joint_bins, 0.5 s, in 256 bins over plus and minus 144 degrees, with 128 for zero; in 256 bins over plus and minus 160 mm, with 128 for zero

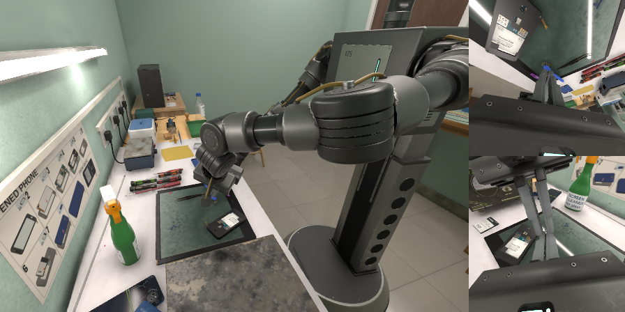R joints 35 9 -52 81 -21 -22 -163, 616 90 83, 55 74 -38, 83 -46 30, 1. L joints 84 25 -103 74 -47 17 21, 616 103 103, 3 -52 -85, 83 -46 31, 8. Torso joints 739. Camera 636 651 521, -14 -87 -48, -99 16 0

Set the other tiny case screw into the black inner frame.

128 128 128 128 128 128 128 12 128 128 128 128 128 128 128 12 128
